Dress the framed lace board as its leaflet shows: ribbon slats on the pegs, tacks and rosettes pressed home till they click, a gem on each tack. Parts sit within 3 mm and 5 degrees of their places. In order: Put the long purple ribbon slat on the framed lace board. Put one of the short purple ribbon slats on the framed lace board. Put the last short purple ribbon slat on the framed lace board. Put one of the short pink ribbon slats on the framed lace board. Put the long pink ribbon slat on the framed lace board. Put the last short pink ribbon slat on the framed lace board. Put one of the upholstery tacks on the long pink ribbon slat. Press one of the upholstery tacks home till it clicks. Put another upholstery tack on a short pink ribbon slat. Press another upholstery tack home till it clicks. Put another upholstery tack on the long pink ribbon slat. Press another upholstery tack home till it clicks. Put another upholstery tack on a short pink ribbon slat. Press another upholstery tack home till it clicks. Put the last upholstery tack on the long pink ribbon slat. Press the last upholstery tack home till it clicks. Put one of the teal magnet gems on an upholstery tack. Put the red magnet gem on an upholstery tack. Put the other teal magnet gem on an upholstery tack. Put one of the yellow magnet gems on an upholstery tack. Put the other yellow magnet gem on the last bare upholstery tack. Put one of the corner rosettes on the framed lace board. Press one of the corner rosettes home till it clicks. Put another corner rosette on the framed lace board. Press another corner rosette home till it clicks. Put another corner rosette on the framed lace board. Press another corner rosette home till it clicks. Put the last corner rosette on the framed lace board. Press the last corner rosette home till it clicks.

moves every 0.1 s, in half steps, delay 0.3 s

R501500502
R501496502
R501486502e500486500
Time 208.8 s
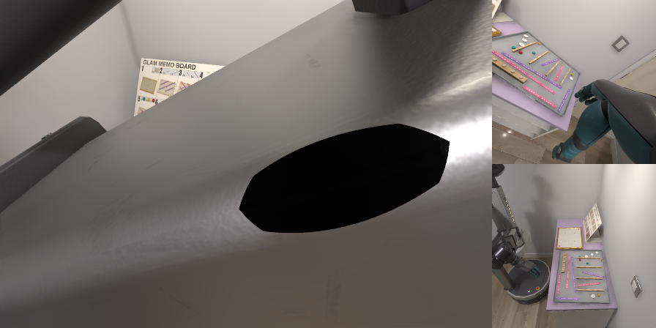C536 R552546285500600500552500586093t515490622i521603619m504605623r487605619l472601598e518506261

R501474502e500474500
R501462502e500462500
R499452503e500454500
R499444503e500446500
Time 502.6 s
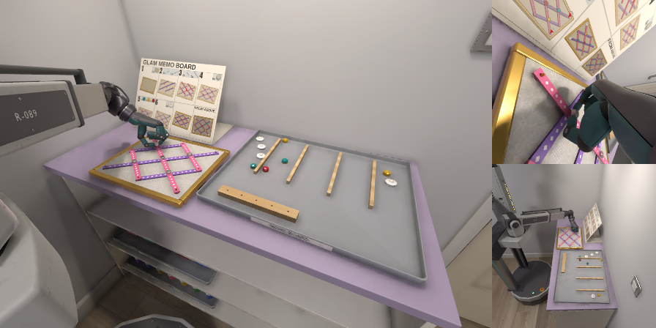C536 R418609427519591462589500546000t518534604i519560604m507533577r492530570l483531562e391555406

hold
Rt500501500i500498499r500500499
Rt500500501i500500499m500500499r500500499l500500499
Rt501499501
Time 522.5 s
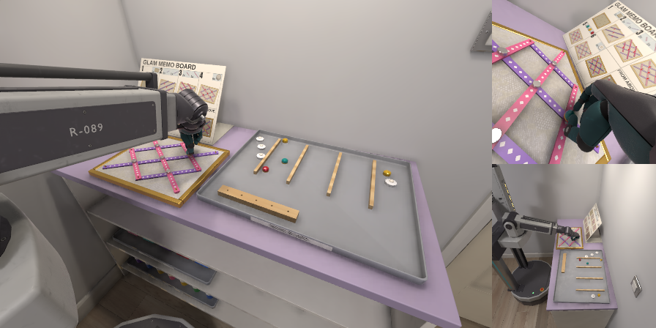C536 R451606413500600500464500593000t518536604i519560604m506536586r491531578l482532570e455549367

hold
hold
hold
hold
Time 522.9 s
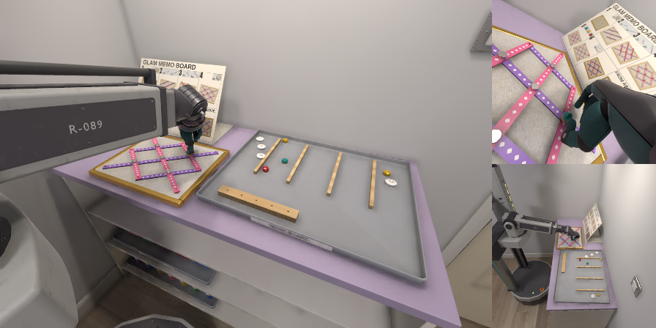C536 R451603413500600500464500593010t518527604i518569605m506536586r491531578l482532570e455547366

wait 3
R502494499
R506490498500502500500t500499500i500501500
R527492492500510500500
R553496487500518500500i499501500
R576498481500528500500
R589498477500534500500
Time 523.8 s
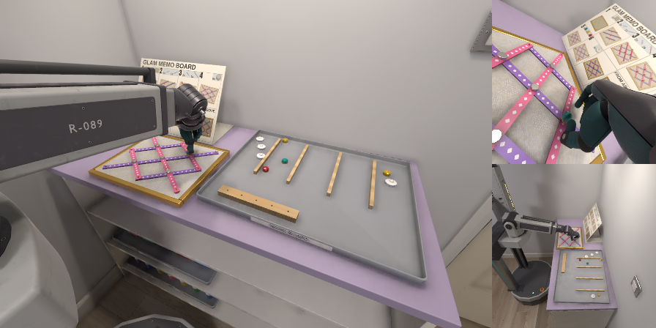C536 R451602413500600500464500593011t518526604i518569605m506536586r491531578l482532570e455546366

R597500474500536500500
R598500476500536500500
R599500475498536501500
R599500475498536501500
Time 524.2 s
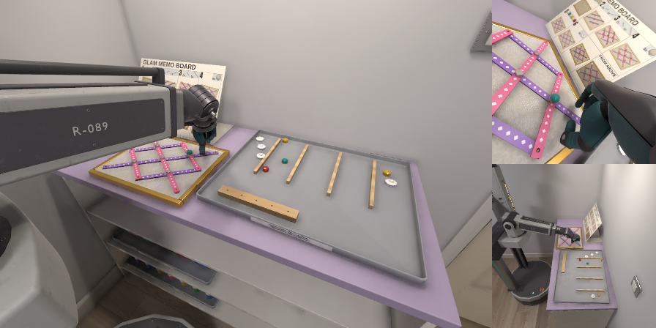C536 R465602409500600500482500598012t518526604i517570605m506536586r491531578l482532570e462545361

R599500473499536498500
R599500473499536498500
R599500475499536498500
R598502476499536498500
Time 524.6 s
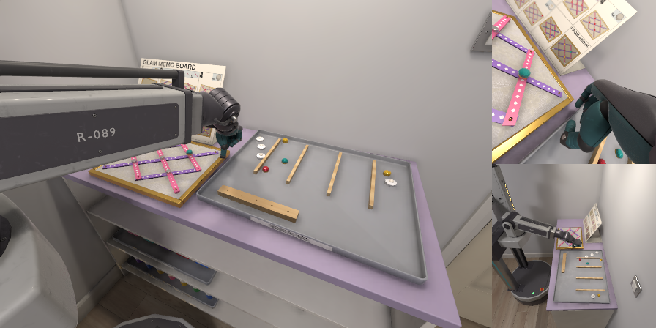C536 R485602404499600500507500600012t518526604i517570605m506536586r491531578l482532570e473545357

R589504477499534498500
R576510481499528498500
R547526489499518498500
R520538495
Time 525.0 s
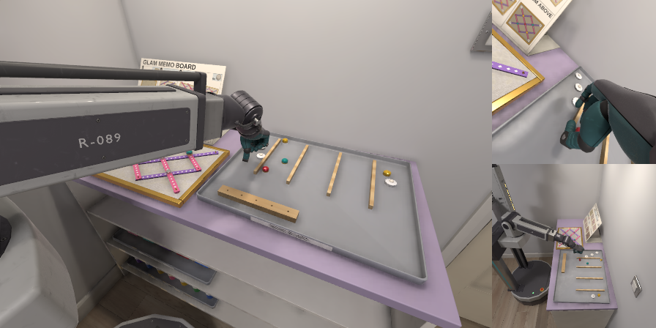C536 R505602399499600501532500595012t518526604i517570605m506536586r491531578l482532570e484546353

R504528499
hold
R501502502
hold
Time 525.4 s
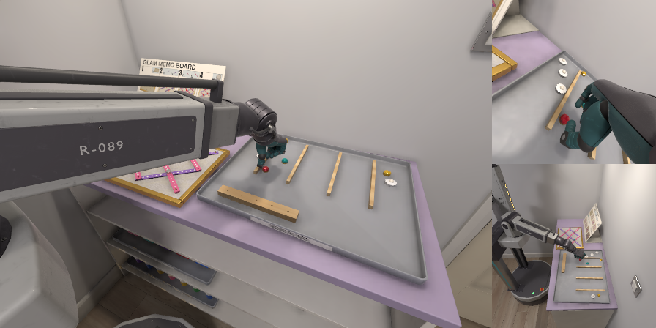C536 R515606396499600501545500589012t518526604i517570605m506536586r491531578l482532570e490550352

hold
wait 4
R504512501
R505524502
R505528502
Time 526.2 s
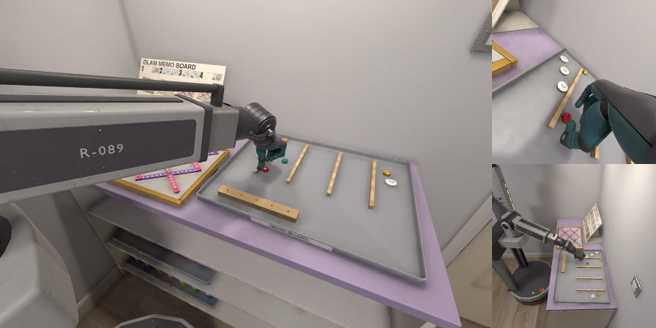C536 R515608396500600500545500589012t518526604i517570605m506536586r491531578l482532570e490551352

R505528502
R504524501
R503518501
R500512500
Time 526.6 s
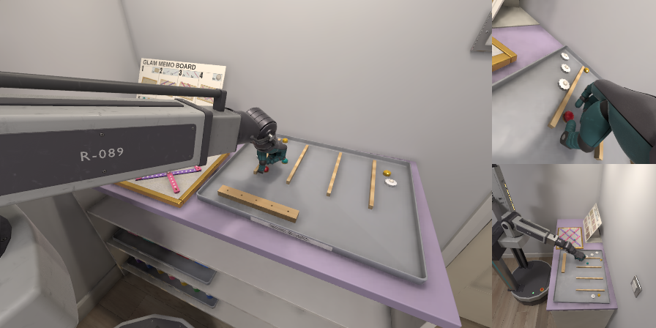C536 R516612396500600500545500589012t518526604i517570605m506536586r491531578l482532570e490554353

R500508500
hold
R501504502498500501500
hold
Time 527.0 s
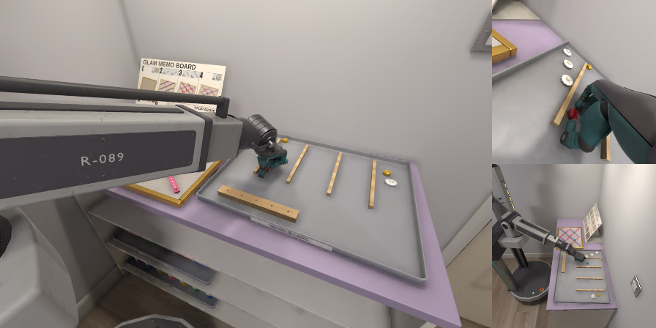C536 R516616396500600500545500589012t518526604i517570605m506536586r491531578l482532570e491557353

hold
R500502500t500502500i500499500
Rt500505500i501496500
hold
Ri501496500
Rt500502500i500496500
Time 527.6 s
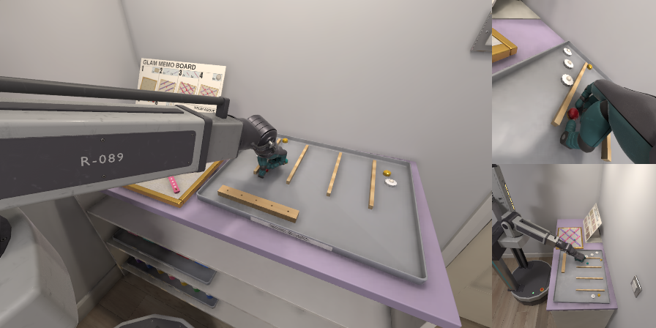C536 R516616396500600500545500589012t518526604i517570605m506536586r491531578l482532570e491557353

Ri500496500
Rt500502500i500495500
Rt500499499i500499499
Rt500501498i500497498m500499496r500499496l501500497
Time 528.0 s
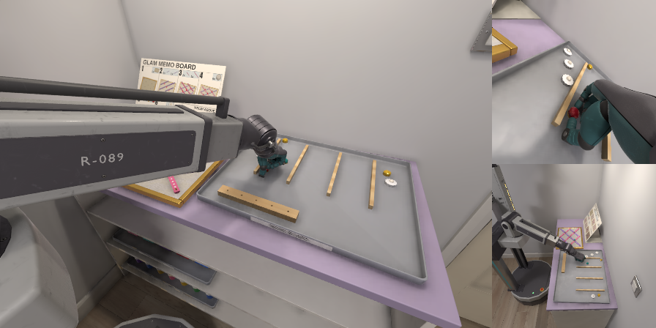C536 R516616397500600500545500589005t518531604i518566605m506536586r491531578l482532570e491557353

R502504499m500498496l502499496
Rt501504499i501496499m500498496r500499496
Rt500503500m500498496r500499496l501499496
Rm500498496r500499496l501499496
Ri500496499m500499496r500499496
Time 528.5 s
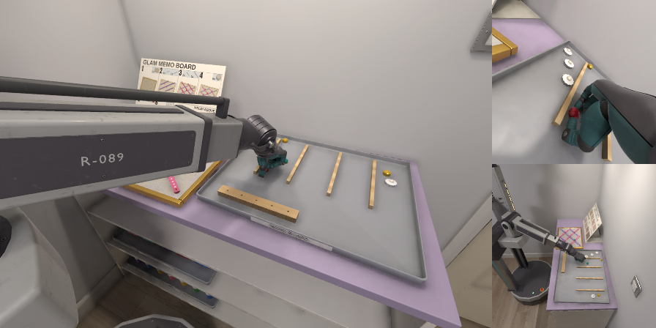C536 R516616396500600500545500589004t518531603i518565604m507535584r491531576l482532567e491557353

Rt500504499m500499496r500499496l501500497
hold
R500498500m500499496r500499496l500500498
R500492500
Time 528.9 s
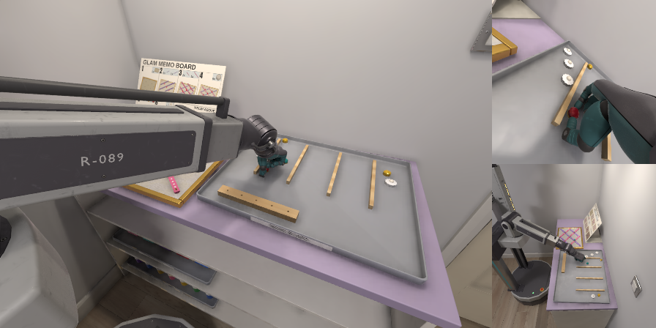C536 R516616396500600500545500589002t518531604i518564604m507533579r492529571l483530562e491557353

R503486501
R503482501i501496498m500501498r500500497l501501500
R503478501
R500472500
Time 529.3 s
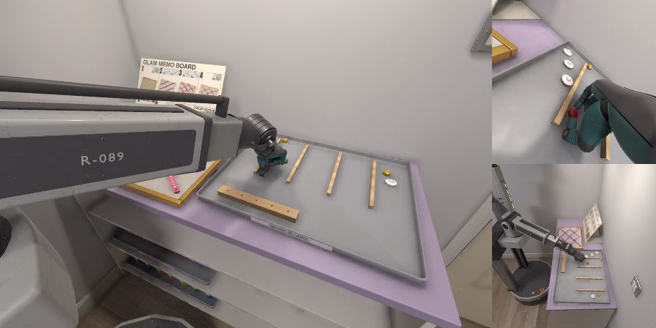C536 R516615396500600500545500589002t517531604i518564605m507532574r492528568l483530560e491557353

R498456501
R491442505500504500500
R464454519500516500500
R435476532500528500500
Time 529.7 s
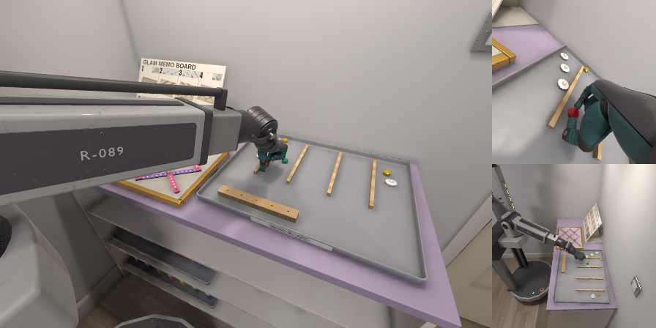C536 R516609396500600500545500589002t517531604i518564605m507533573r492528567l483531559e491553353

R412492540500534500500
R404498541500536500500
R399502538500536500500
R398502535501534502500
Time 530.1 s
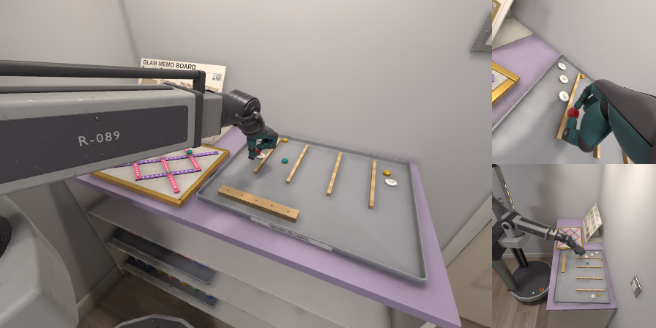C536 R507601401500600500557500582002t517531604i518564605m507533573r492528567l483531559e482545356

R396500529501534502500
R394500523501534502500
R393500517498532501500
R394500512498532501500
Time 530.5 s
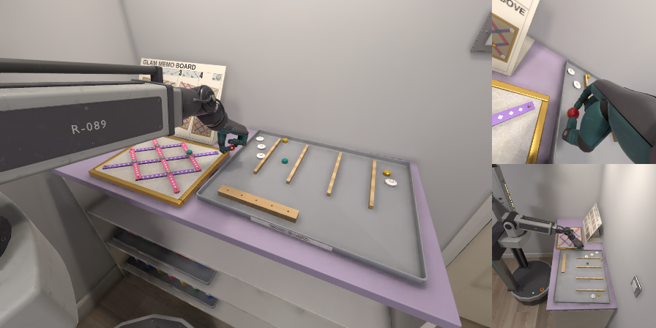C536 R485601408500600500576500566002t517531604i518564605m507533573r492528567l483531559e460545364

R394500506501532502500
R392502500501532502500
R392502494499534503500
R394502489499534503500
